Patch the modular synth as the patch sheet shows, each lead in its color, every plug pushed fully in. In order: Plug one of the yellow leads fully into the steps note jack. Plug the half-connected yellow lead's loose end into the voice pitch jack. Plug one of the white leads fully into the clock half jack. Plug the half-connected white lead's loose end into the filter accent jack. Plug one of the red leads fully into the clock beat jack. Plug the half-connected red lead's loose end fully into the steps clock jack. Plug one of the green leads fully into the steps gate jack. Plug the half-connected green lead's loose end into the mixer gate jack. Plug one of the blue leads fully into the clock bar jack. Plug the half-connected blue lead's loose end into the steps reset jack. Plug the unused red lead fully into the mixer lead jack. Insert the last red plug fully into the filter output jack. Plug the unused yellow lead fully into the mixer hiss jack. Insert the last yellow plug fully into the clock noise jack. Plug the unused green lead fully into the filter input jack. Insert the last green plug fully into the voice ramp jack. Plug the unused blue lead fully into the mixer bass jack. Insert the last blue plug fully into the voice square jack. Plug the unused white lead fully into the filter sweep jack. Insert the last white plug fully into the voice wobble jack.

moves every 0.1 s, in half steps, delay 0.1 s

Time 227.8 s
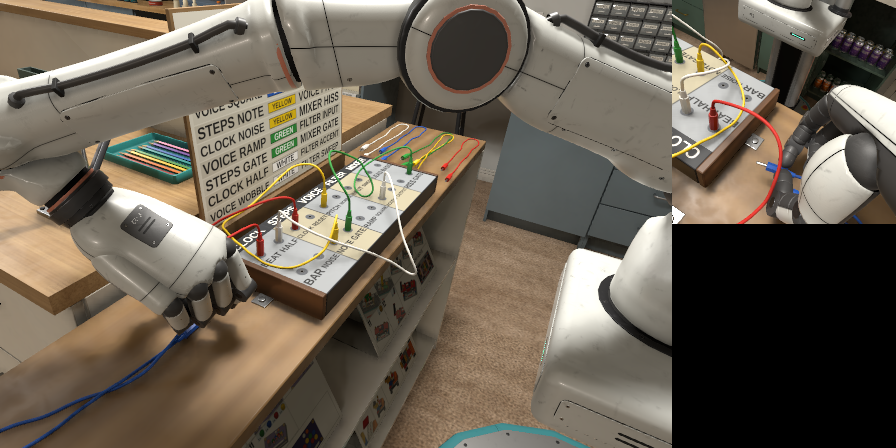C531 R467599362512594532594500466000t524553655i526578657m509563592r485559582l469558574e527514351

hold
R504472501497500503500
R507442502496502507500t501507497i501494497
R510414502491504511500t501509496i501491496m500501499r500501499
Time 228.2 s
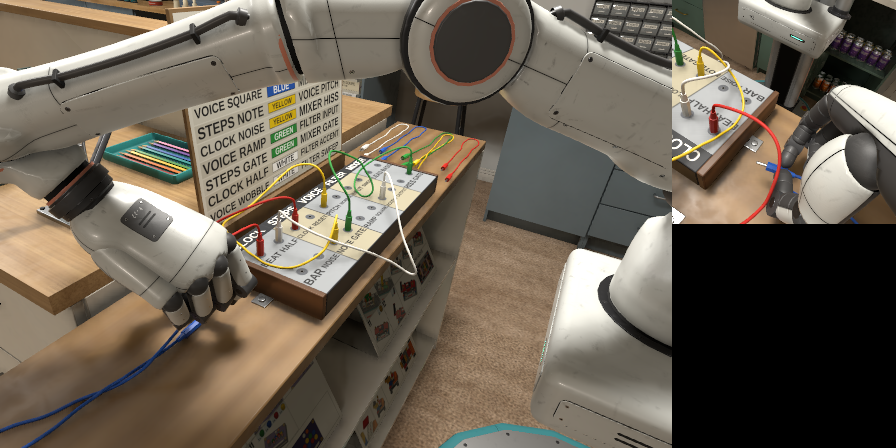C531 R467596362510595531594501466000t524553655i526578657m509563592r485560582l469558574e527513351

R511404500488504514500m500501498r500501498l500501499
R511394492486504517500t501509496i502491495l500501498
R513400479483504517500i502491495r500501498
R516406465477504517500m500500499
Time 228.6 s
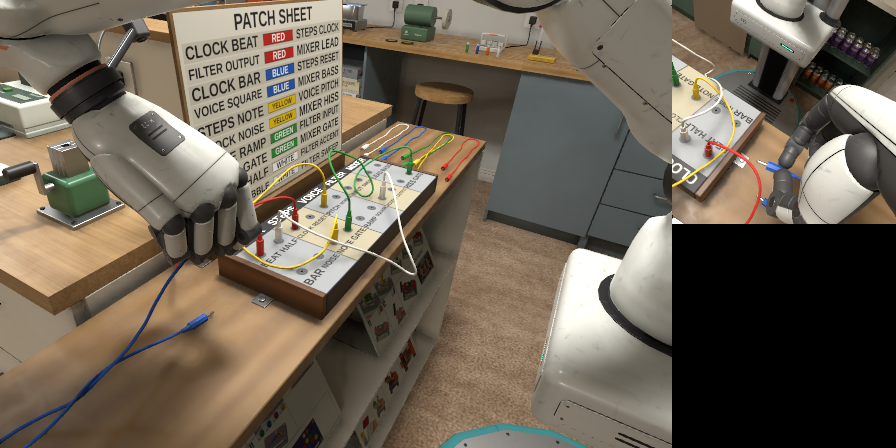C531 R468572359498598520592510463000t525553655i527578657m509564590r486560580l469559573e539491354

R522416459473502518500
R529432472470506518500
R534446495469512514500
R535464516467516512500
